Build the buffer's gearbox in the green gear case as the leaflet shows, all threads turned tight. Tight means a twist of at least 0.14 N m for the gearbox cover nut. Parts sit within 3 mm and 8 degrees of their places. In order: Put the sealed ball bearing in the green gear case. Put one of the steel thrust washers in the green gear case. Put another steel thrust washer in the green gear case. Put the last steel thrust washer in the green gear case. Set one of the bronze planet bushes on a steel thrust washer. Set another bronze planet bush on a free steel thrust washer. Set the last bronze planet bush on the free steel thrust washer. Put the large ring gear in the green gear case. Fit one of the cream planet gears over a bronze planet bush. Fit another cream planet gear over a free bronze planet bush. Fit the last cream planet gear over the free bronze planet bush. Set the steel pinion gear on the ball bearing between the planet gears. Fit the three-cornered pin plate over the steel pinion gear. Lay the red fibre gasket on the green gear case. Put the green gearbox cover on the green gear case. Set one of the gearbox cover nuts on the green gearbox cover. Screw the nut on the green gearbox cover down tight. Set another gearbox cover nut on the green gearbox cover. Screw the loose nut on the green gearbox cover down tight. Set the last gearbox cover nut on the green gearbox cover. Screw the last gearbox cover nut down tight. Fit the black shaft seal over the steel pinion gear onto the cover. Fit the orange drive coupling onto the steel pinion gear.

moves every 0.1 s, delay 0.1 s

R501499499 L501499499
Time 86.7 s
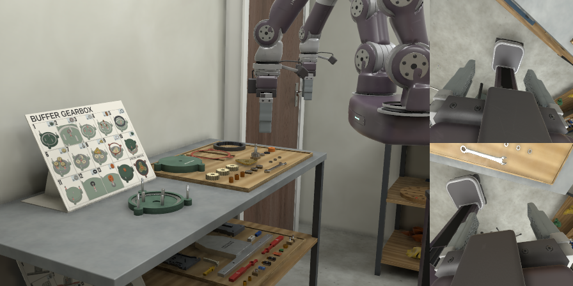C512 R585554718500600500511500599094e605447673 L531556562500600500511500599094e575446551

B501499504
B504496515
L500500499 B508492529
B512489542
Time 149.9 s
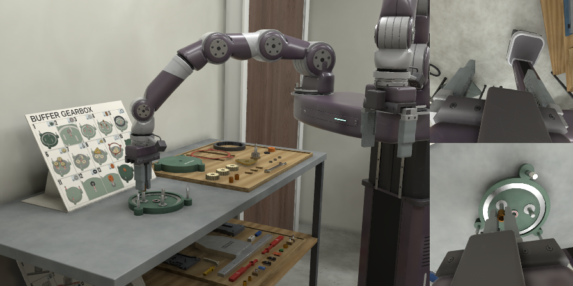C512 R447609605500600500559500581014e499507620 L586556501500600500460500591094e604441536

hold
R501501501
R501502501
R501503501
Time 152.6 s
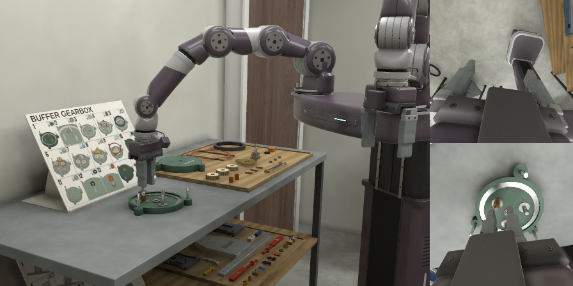C512 R451605608499600500559501581022e500500622 L586556501500600500460500591094e603441536

R540498536500498499505
R541501536
R540501536500499499500e504481520 Le500500501
R541502537500498499500
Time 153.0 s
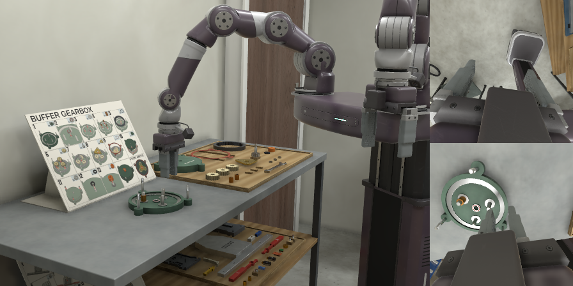C512 R469603625499600499557501582027e504484632 L586556501500600500460500591094e603441536

R541502536
R541502536501499499500
R542502536501498499500
R541502536
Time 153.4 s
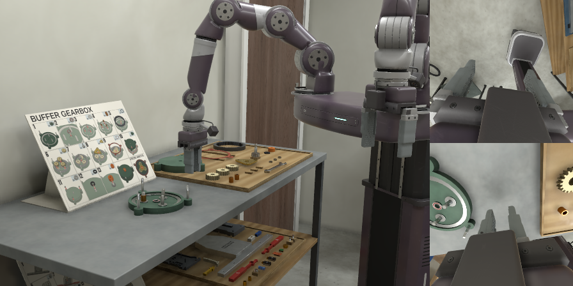C512 R484604639500600499555501583027e506481640 L586556501500600501460500591094e603441536

R541502536500499500500
R541502536500498500500e504498535 Le500500501
R540503535e505500538
R541504536e510503542 Le500500501
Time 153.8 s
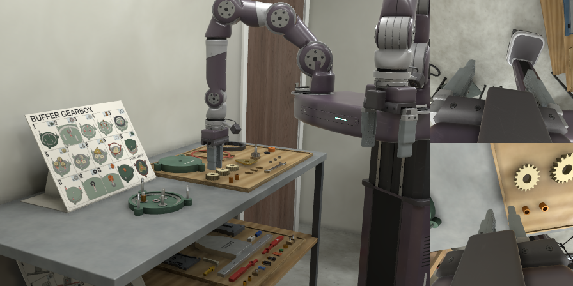C512 R502605655499600500553500585027e509479654 L586556501500600500460500591094e604441536

R536505531501499499500
R528506524501498499500
R518505515
R508503507
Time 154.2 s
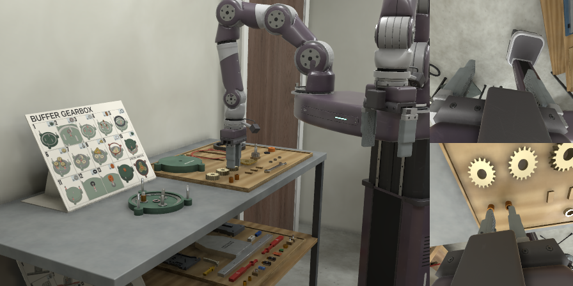C512 R518608669500600499551501586027e515481672 L586556502500600500460500591094e604441536

hold
hold
hold
R501509500
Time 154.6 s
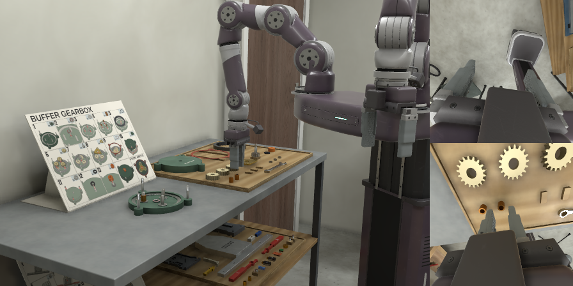C512 R519608670500600500551500586027e515482673 L586556501500600500460500591094e604441536

R501518500
R501517499
R501512499
R500509500
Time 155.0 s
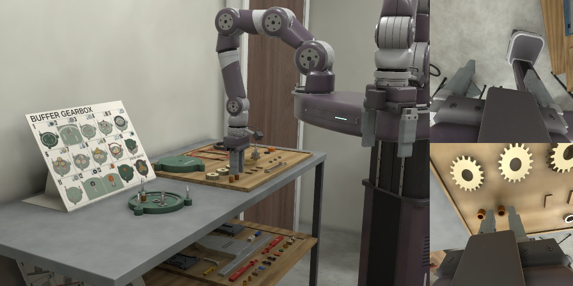C512 R519615670501600500551500586027e512489674 L586556502500600500460500591094e604441536

R501506500
R501502500
hold
R500500500
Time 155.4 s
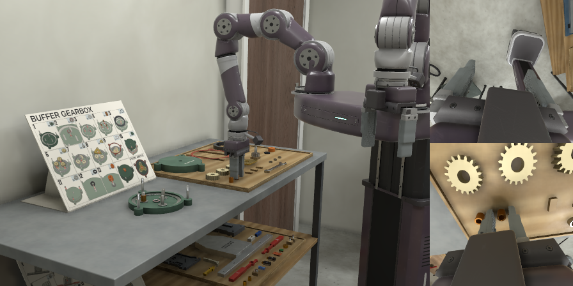C512 R519618670500600500551500586027e512491674 L586556501500600500460500591094e604441536

R500500500500500501473
hold
hold
hold
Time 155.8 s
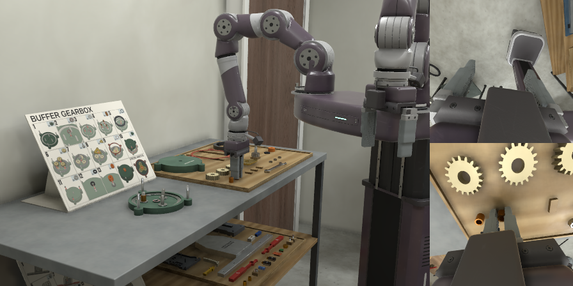C512 R519618670500600500551500586015e512491674 L586556501500600500460500591094e604441536

R501496500
R501492500
R501487499
R501481499
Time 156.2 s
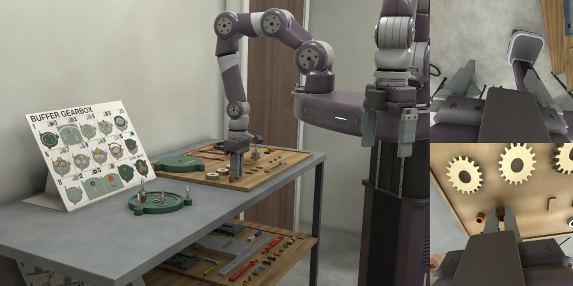C512 R519616670500600500551500586014e512490674 L586556501500600500460500591094e604441536

R501483500
R501491500
hold
hold
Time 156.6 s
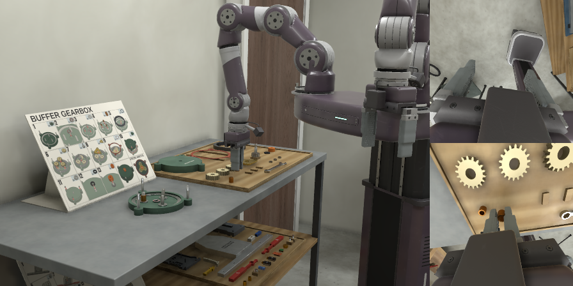C512 R519610670500600500551500586014e514483673 L586556501500600500460500591094e604441536

R492498490500499500500
R483496478
R476495468500499500500
R472495463
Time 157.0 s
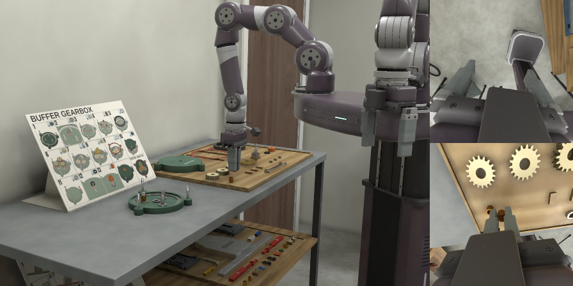C512 R514609664500600500550500587014e510482662 L586556502500600500460500591094e604441536

R469494461499499500500
R469494461
R469494462500499501500
R470494462500498501500
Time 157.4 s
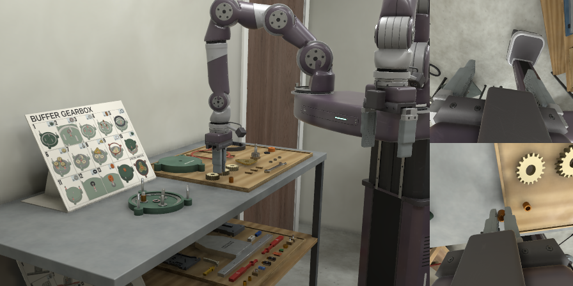C512 R502607648500600500549500587014e507480648 L586556501500600500460500591094e604441536

R470494461
R469494461
R469494460499499500500
R469494460
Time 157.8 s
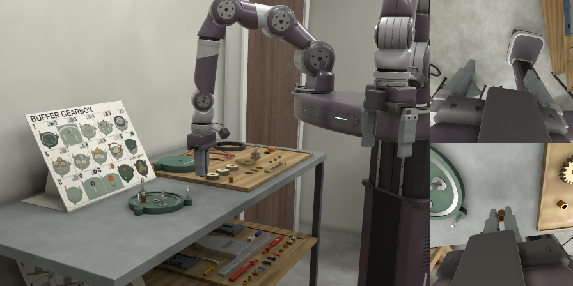C512 R488605631500600501547499588014e506480633 L586556501500600500460500591094e604441536

R469494461499499501500
R469494462499499501500
R469495461500499501500
R469496462500499501500
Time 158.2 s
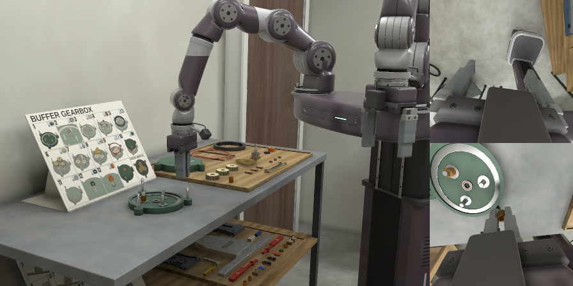C512 R474602613500600500546500589014e505484622 L586556501500600500460500591094e604441536

R475499469499499501500
R482501478499499500500
R491501489499499500500
hold
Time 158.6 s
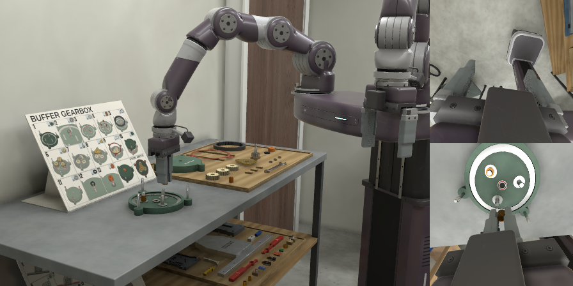C512 R463602599500600500544500590014e504491615 L586556501500600500460500591094e604441536

hold
hold
hold
hold
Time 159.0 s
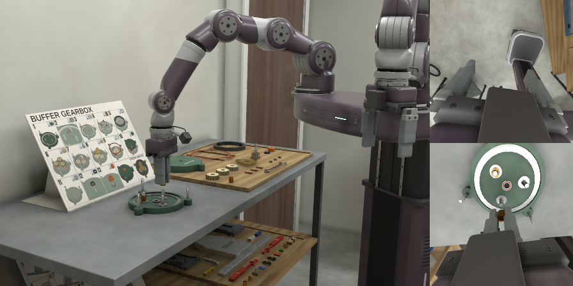C512 R462602598500600499544501590014e504492615 L586556501500600500460500591094e604441536

R500511501
R500521501
R501516501
R501507501
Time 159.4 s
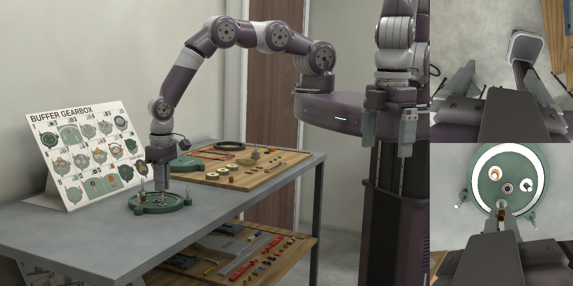C512 R462608598500600500544500590014e503496614 L586556501500600500460500591094e604441536

R501502501
R501501501
R501501500
R500501500
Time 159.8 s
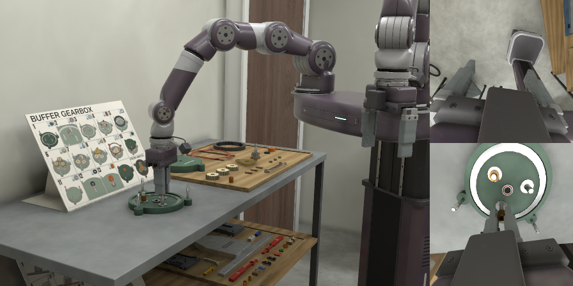C512 R462610598500600499544501590014e503498614 L586556501500600500460500591094e604441536

R500502501
R501502501
hold
R501500500
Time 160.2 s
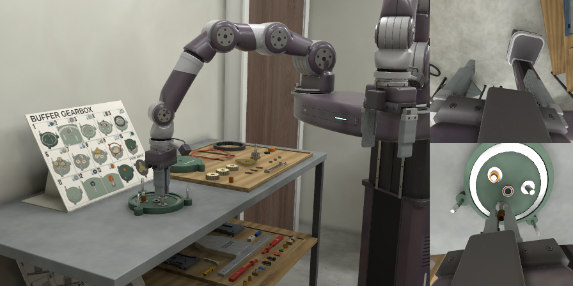C512 R462611598500600499544501590014e502499614 L586556501500600500460500591094e604441536

hold
hold
R501507501
R501515501
R501514501
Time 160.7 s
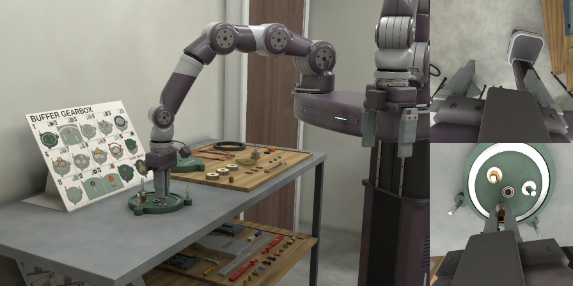C512 R462614598500600499544501590014e502502614 L586556501500600500460500591094e604441536

R501509500
hold
R501501501
hold
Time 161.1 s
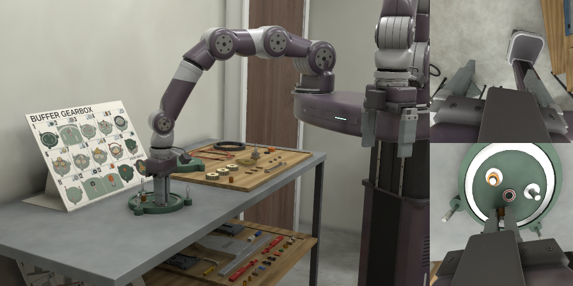C512 R462617598500600499544501590014e502504614 L586556501500600500460500591094e604441536

hold
R500499501
hold
hold
R501499500
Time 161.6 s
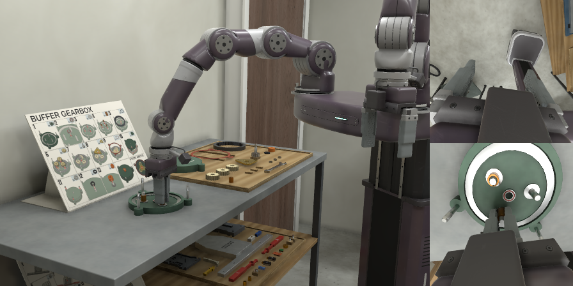C512 R462617598500600499544500590014e502504614 L586556501500600500460500591094e604441536

R501499500500500500510
R501499501500500500508
R501498501
R501486501
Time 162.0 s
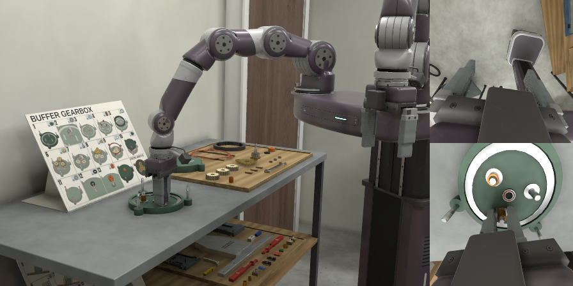C512 R462616598500600499544500590022e502504614 L586556501500600500460500591094e604441536

R501470501
R508467509
R518473520500501500500
R526484530
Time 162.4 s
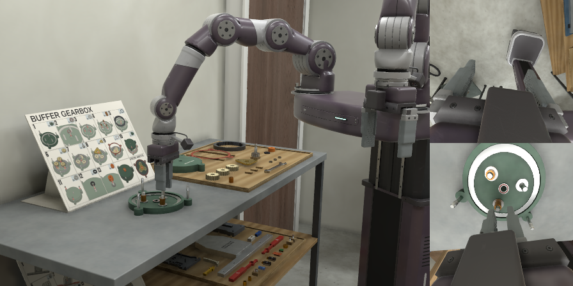C512 R465604602499600499545501589022e504490617 L586556501500600501460500591094e604441536

R531494537501501500504
R533500540501501499500
R534502540500502499500
R534502540
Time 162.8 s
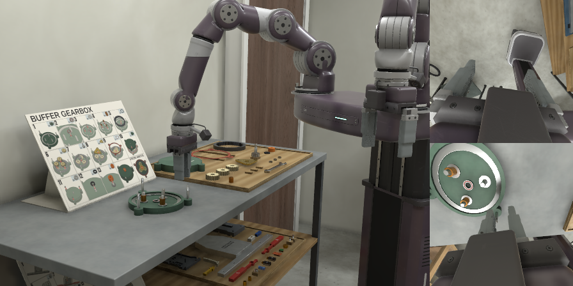C512 R479603619499600499547501589026e506482626 L586556501500600500460500591094e604441536

R534502540
R534502540501501499500
R534502540
R533503539500502500500
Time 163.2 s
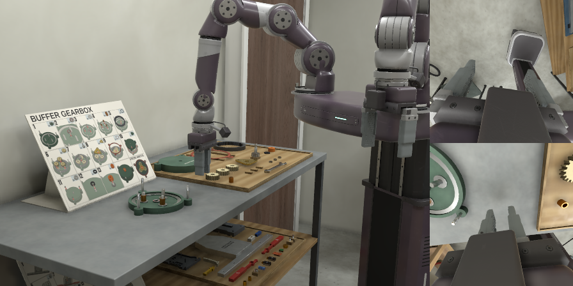C512 R494605637500600500548500588026e507479638 L586556501500600501460500591094e604441536

R534503539e499499535 Le500500501
R534503539500501499500e501501537
R532504539500501499500e506504539
R528506533500501500500e507506537
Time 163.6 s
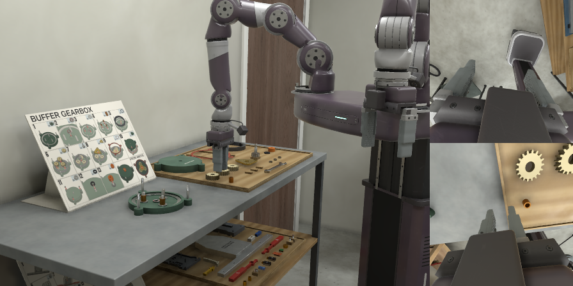C512 R506606652500600499549501587026e508479650 L586556501500600501460500591094e604441536

R521506524501501500500e505508528
R513504514e502506514
R505502505501501500500e500503505
hold
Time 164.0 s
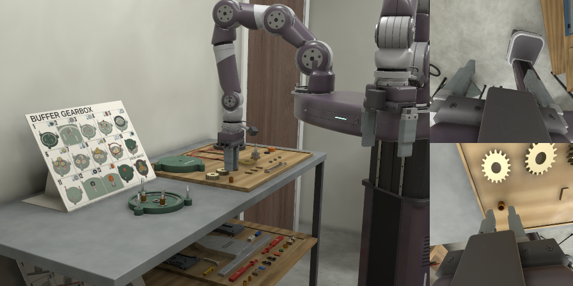C512 R514608661500600500550500586026e510481663 L586556502500600500460500591094e604442536

hold
R501509499
R501517500
R500517500
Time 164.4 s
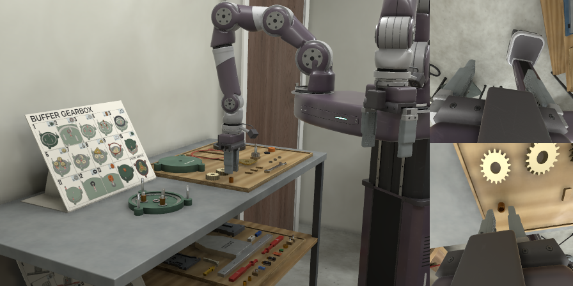C512 R514613661500600500551500586026e508486663 L586556501500600500460500591094e604442536

R500513500
R501509500
R501505500
R501502500
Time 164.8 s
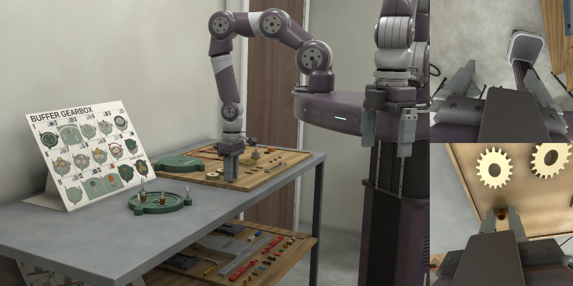C512 R514617661500600500551500586026e507490664 L586556501500600500460500591094e604442536

hold
R500500500
R500500500500500500474
hold
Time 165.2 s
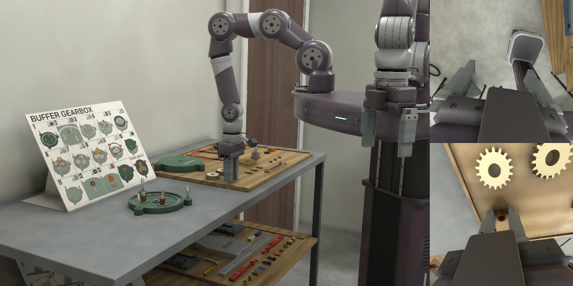C512 R514618661500600500551500586015e507491664 L586556501500600500460500591094e604442536

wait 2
R501498500
R501494500
R501489500
R501483500
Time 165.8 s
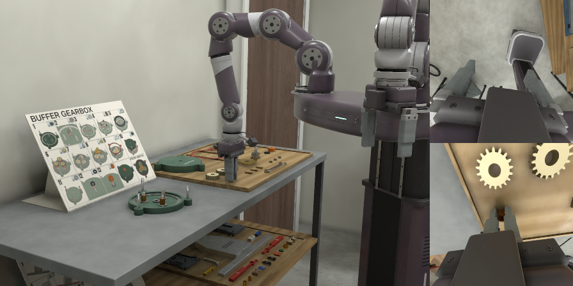C512 R514617661500600500551500586014e507490664 L586556501500600500460500591094e604442536

R501481499
R501487499
hold
hold
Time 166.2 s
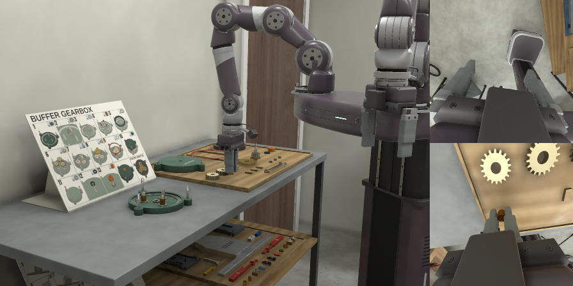C512 R514610661500600500551500586014e509483663 L586556501500600500460500591094e604442536

hold
R490498492500499500500
R479495482
R470493473500499500500
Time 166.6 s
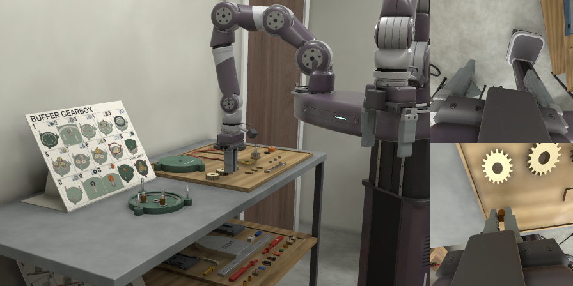C512 R512610660500600500550500586014e509483661 L586556502500600500460500591094e604442536

R465493468500498500500
R463493467
R461492467499499501500
R461492468500498501500
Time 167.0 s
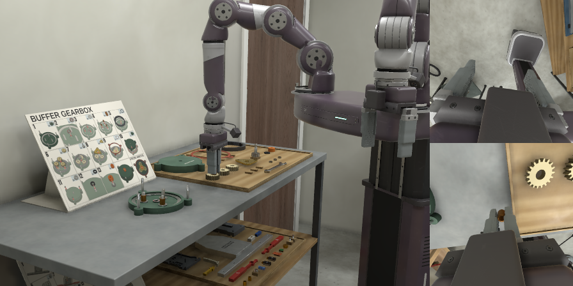C512 R497607646500600500549500587014e506481646 L586556501500600500460500591094e604442536

R462492467
R462492467499499500500
R462492467499498500500
R462493467
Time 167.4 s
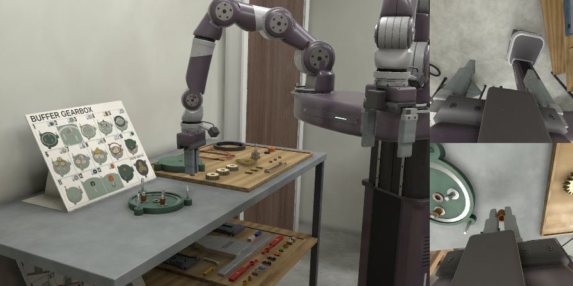C512 R480604631500600500547500588014e505482634 L586556501500600500460500591094e604442536

R463495468500499501500
R470498473500498501500
R478500481
R489501491
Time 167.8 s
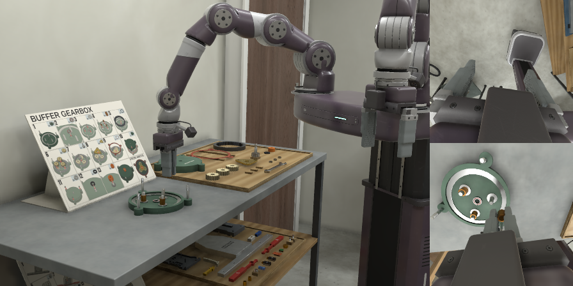C512 R463602616500600500544499590014e502489625 L586556501500600500460500591094e604441536

R497500498499500501500
hold
hold
hold
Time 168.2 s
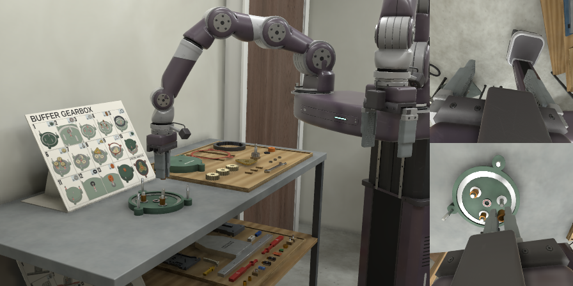C512 R461602615500600499544501590014e502489625 L586556501500600500460500591094e604441537

hold
R501511500
R501521500
R500516501
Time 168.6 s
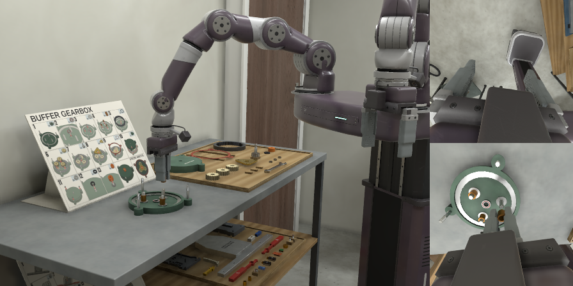C512 R461606614500600500544500590014e501491624 L586556501500600500460500591094e604441536

R500506501
R501502501
R502501500
R501501500
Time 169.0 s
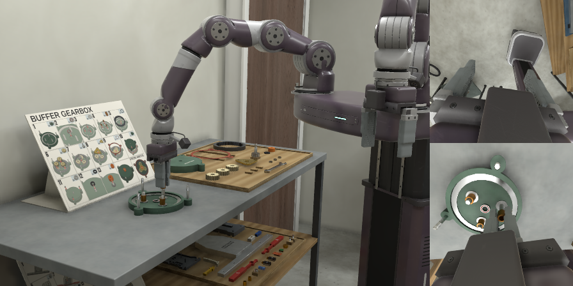C512 R461609615500600500544501590014e500495624 L586556501500600500460500591094e604441536

R501501500
R501502501
R501503501
hold
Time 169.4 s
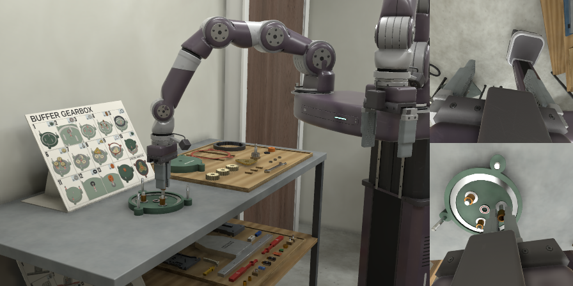C512 R461611615500600500544500590014e500497624 L586556501500600500460500591094e604441536

hold
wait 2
R501507500
R501515500
R501514500
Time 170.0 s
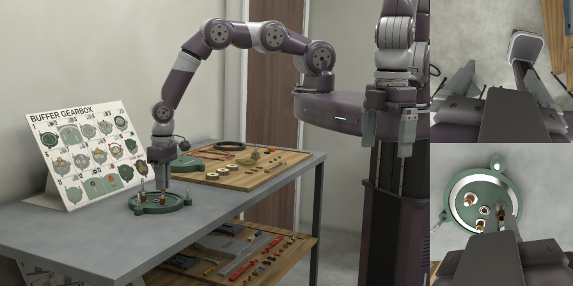C512 R461612615500600500544500590014e500498624 L586556501500600500460500591094e604441536

R501509500
R501504500
hold
hold
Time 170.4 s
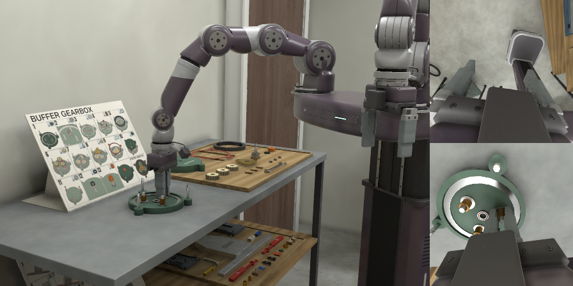C512 R461617615500600500544501590014e499502624 L586556501500600500460500591094e604441536

hold
R500499500
hold
hold
hold
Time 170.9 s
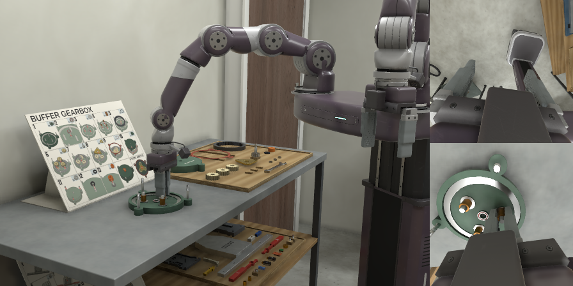C512 R461617615500600500544500590014e499502624 L586556501500600500460500591094e604442536

R501499500
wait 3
R501499500500500500510
R501499500500500500508
hold
